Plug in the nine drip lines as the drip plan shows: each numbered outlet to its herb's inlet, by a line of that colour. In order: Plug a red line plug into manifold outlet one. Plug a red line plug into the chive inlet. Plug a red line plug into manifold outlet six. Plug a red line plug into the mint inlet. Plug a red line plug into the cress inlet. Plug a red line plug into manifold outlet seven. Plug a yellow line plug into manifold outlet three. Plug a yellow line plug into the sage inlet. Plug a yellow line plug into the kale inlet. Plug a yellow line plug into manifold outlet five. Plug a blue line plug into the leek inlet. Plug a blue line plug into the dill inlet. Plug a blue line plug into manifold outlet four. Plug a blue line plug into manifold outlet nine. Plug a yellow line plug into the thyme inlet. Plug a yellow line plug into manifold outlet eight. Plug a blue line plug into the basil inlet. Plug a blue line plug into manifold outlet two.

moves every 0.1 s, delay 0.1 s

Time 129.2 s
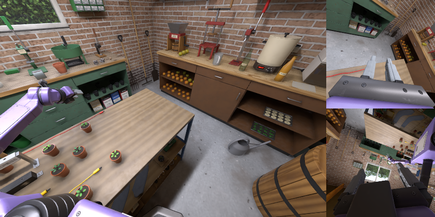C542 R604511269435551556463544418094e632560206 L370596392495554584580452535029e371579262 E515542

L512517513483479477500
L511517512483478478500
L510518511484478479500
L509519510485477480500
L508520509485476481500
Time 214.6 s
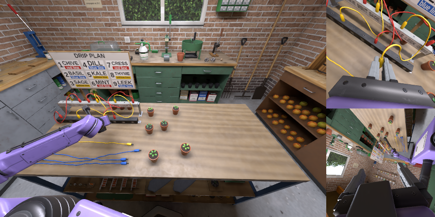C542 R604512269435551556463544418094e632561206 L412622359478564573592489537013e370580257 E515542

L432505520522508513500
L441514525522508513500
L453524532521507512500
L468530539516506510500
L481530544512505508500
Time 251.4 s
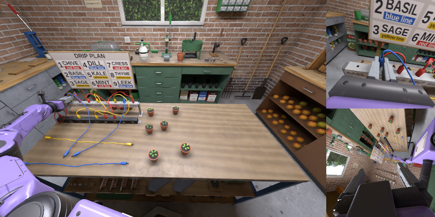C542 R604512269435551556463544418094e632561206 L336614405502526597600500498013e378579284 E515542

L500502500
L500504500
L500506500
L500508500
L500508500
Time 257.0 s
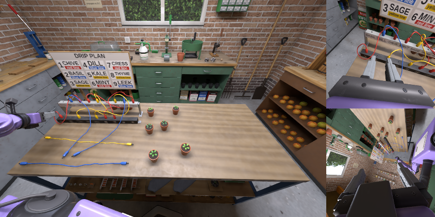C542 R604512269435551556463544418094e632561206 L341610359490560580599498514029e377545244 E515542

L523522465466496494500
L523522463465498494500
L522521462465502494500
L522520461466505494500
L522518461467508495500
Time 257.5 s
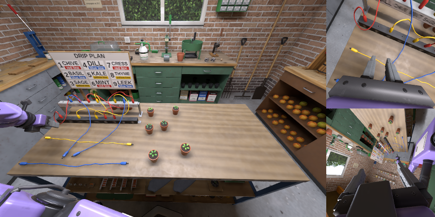C542 R604512269435551556463544418094e632561205 L351619344493590543598499518029e392524260 E515542

L521518461467511496500
L521518462468513497500
L519520463468515498500
L516524467471516500500
L513529472473515501500
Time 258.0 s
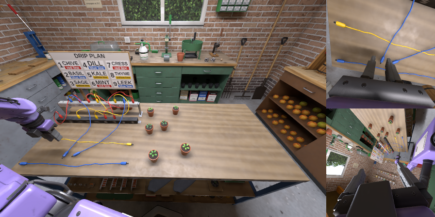C542 R604512269435551556463544418094e632561206 L360627329500600499600500502029e399522273 E515542

L508530480479513501500
L504528488485509501500
L501520494
hold
hold
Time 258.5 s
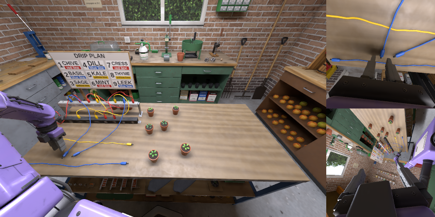C542 R604512269435551556463544418094e632561205 L362638322497597475599500487029e401528285 E515542

hold
hold
hold
L501510499500501500500
L503520498500503500500
L504528498
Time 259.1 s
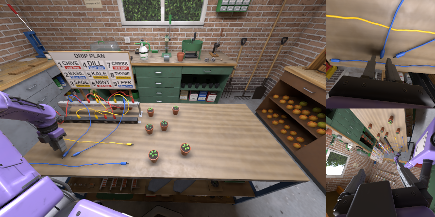C542 R604512269435551556463544418094e632561205 L362639322496597475599500487029e401528286 E515542

L502529499
L501525499e491514506
L500519500
L500511500
hold
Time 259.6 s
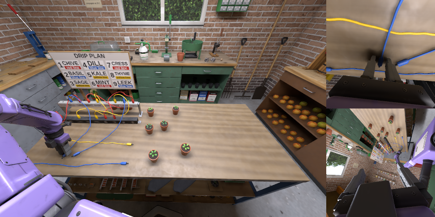C542 R604512269435551556463544418094e632561205 L363649321496597474599500484029e398534289 E515542

hold
hold
L500503500499500500471
hold
hold
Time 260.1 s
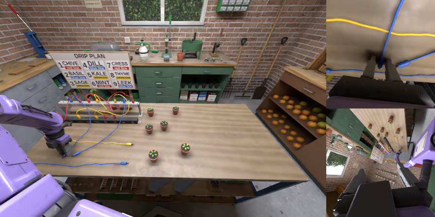C542 R604512269435551556463544418094e631561206 L363650322496597475599500484029e397534290 E515542

hold
hold
hold
hold
hold
hold
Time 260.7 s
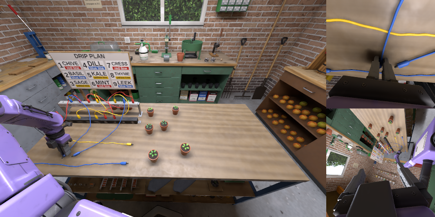C542 R604512269435551556463544418094e631561206 L363650322496597474599500484013e397535290 E515542

hold
L500489500501500499500
L500475500502500498500
L501458502508501493500
L503450504515501487500
L505451509522501482500
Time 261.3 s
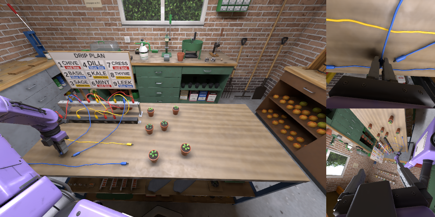C542 R604512269435551556463544418094e632561205 L364642322500598479599497484013e398530285 E515542

L505457515526500479500
L503468525528498478500
L502476533529497479500
L501483540531496481500
L501487544532495484500
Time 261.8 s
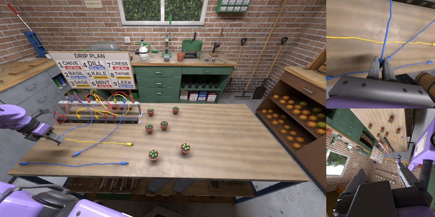C542 R604512269435551556463544418094e632561206 L365626331528595516595476480013e389528263 E515542

L499491546534494488500
L497493547535493492500
L496495547535492496500
L496496547536492500500
L495497546536493503500
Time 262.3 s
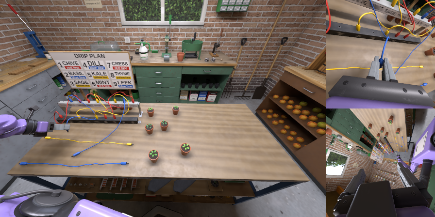C542 R604512269435551556463544418094e632561206 L364623350537571560593473475013e378542251 E515542

L495501544536494505500
L498511544534495506500
L502522546531496507500
L508529549524497507500e492560526
L512530550517498506500e499545539
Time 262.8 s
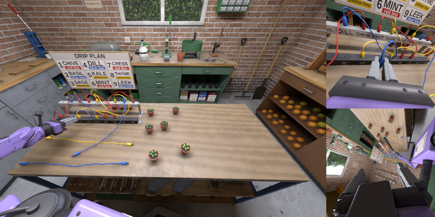C542 R604512269435551556463544418094e632561206 L363626368528536589596492473013e370566247 E515542

L512523544510499504500
L509514534
L505506520
L502503509
hold
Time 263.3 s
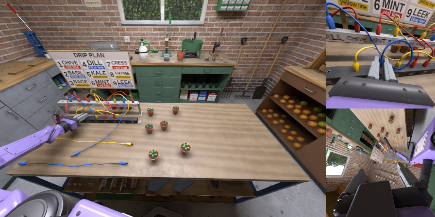C542 R604511269435551556463544418094e631560206 L367632383526526593596499473013e370577261 E515542

hold
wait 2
L501501501
L501503501
L500506501
L500508500
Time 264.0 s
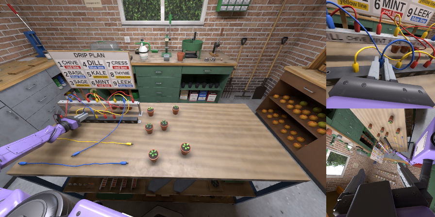C542 R604511269435551556463544418094e632560206 L367633384526526593596500473013e371578262 E515542

L500508500
L500507500
hold
hold
hold
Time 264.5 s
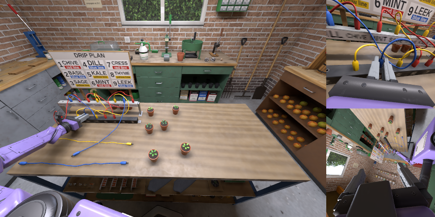C542 R604511269435551556463544418094e631560206 L367635384526525593596500473013e371578263 E515542

hold
L500507500499500501500
L501511500498500501500
L501515500497500501500
L500517501
hold
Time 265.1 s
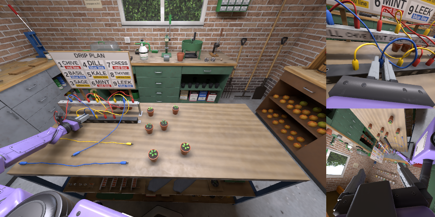C542 R604511269435550556463544418094e631561207 L367636385525525593596501474013e371578265 E515542

hold
L500506500498500500500
L500500500499500500500
L500499500
hold
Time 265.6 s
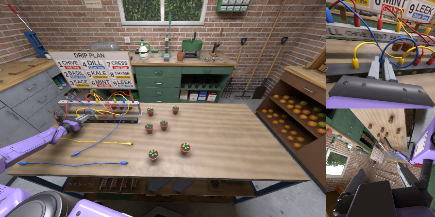C542 R604511269435551556463544418094e631560206 L367637384525525593596500474013e371578264 E515542

hold
hold
hold
hold
L501499500500500500516
hold
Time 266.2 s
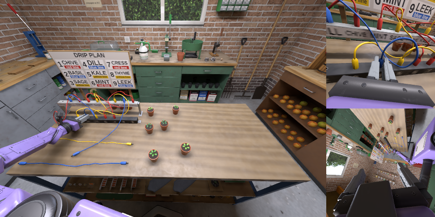C542 R604511269435551556463544418094e632560206 L367637384525526593596500474013e371578263 E515542

hold
hold
L498499494
L495497483
L491491468497501499500
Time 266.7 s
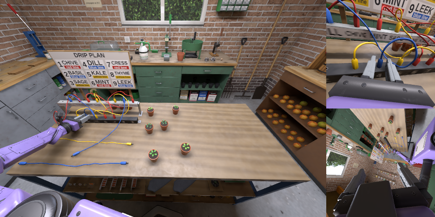C542 R604511269435551556463544418094e632560206 L367636383525526593596500474029e371578263 E515542

L489482456492503497500
L489473451485505496500
L494468454478508495500
L501470462473511494500
L509476470470514494500
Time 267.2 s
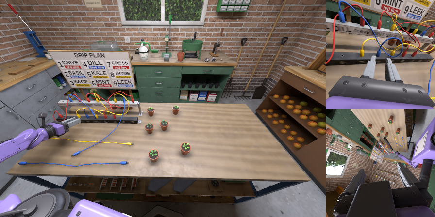C542 R604511269435551556463544418094e632560206 L364627366532540586595491469029e370569249 E515542

L514485473469516494500
L516492473469518495500
L516496470470519497500
L516499468472521499500
L515500466474523502500
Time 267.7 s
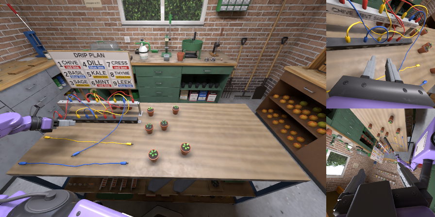C542 R604511269435551556463544418094e632560206 L369622354552567553584469456029e373554253 E515542

L515502465476524505500
L514503465479525510500
L513503465482525514500
L511503466486524519500
L510503467489523523500
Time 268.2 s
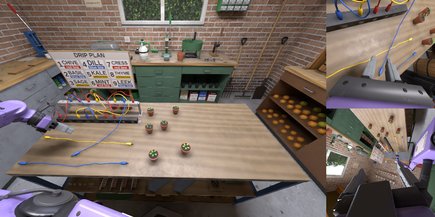C542 R604511269435551556463544418094e632560206 L375623340554584511571462441029e375551259 E515542

L509503468491521526500
L508504470493519528500
L507505472494516529500
L506508473495514530500
L504515477496512529500
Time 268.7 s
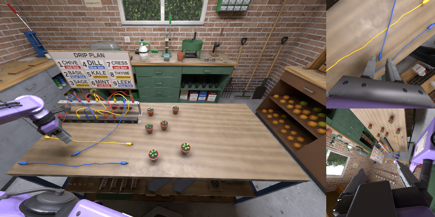C542 R604511269435551556463544418094e631560206 L378625327518598490564481425029e379540256 E515542

L501526482496510528500
L499532490497508523500
L498531495498505518500
L498523499499503511500
hold
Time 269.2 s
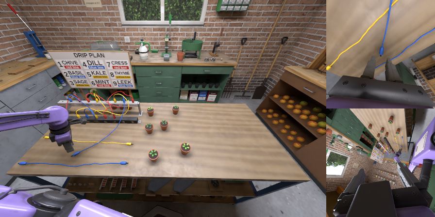C542 R604511269435551556463544418094e631560206 L378635321482597485558498419029e385532260 E515542

L500505499
hold
hold
hold
L502510500500497500500
L504520500500494500500
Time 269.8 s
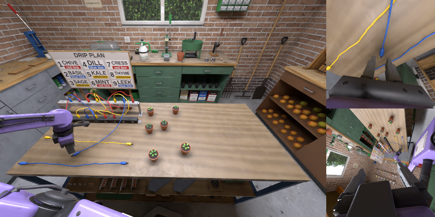C542 R604511269435551556463544418094e631560206 L378637321479597485557500418029e385533263 E515542

L504528500
L502529500
L501525500500499500500
L500519500
L500511500
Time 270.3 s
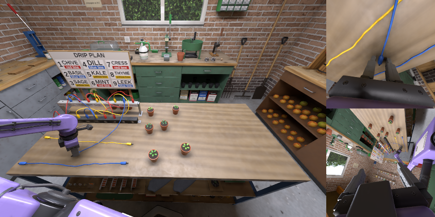C542 R604511269435551556463544418094e632560206 L380647321480597484562500421029e383538268 E515542

hold
L500503500500500500470
hold
hold
hold
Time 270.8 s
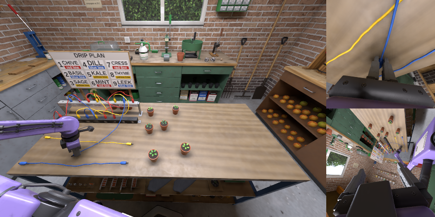C542 R604511269435550556463544418094e631561206 L379649321480597484562500421013e382539269 E515542

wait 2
L499490501
L500477501501499499500
L502459502503498493500
L507447502505497486500
L517446508508495478500
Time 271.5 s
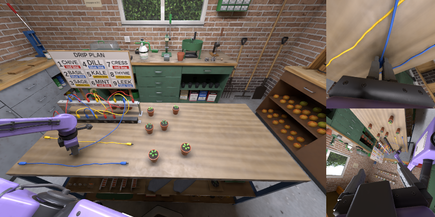C542 R604511269435551556463544418094e632560205 L380643321482597485562500422013e384535265 E515542

L527453515510493473500
L537466525512491471500
L545477531513490470500
L550485535515488471500
L553490537517487472500
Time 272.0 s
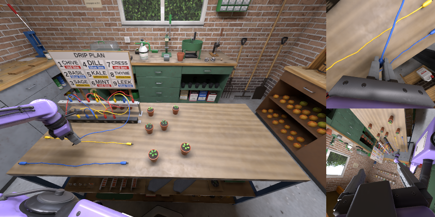C542 R604511269435551556463544418094e632560206 L391626328517599499568488428013e382535253 E515542

L553493539520486475500
L553495540522485477500
L552495541524485479500
L551495541526485481500
L550495540528486484500
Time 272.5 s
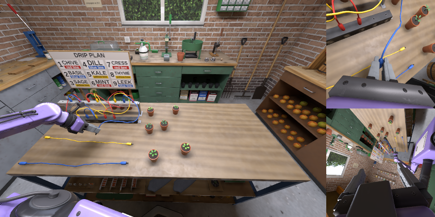C542 R604511269435551556463544418094e632560206 L412623344546583531575481437013e377544250 E515542

L549495540530487487500
L547498539531488489500
L545503539532489490500
L541514540530490492500
L537523542527492493500e497558547
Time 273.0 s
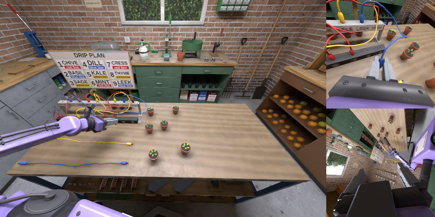C542 R604511269435551556463544418094e631560206 L434622362551549571584492446013e372560258 E515542

L533527543521494495500e504554551
L529526542516496497500
L523519535
L516512526
L509505516
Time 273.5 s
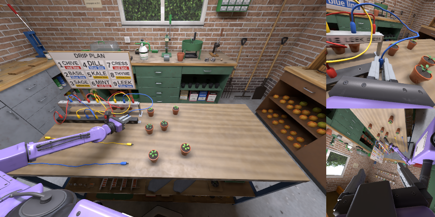C542 R604512269435551556463544418094e632561205 L445632377548527583587500450013e374577273 E515542

hold
hold
L501500500
hold
hold
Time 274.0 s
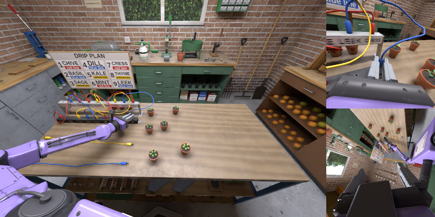C542 R604512269435551556463544418094e632561206 L447634382547526584587500451013e375581277 E515542

hold
L500501501
L500502502
L500504501
L500506501
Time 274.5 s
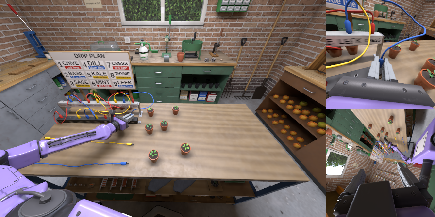C542 R604512269435551556463544418094e632561206 L448634382547526584587500451013e375581277 E515542

L500507500
L500508500
hold
hold
hold
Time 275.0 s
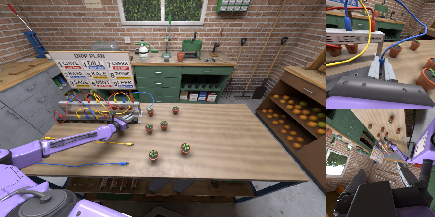C542 R604512269435551556463544418094e632561206 L448636382547525584587501451013e376582278 E515542

hold
L500503499
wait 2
L500507499
L500511499
L500515500497500501500
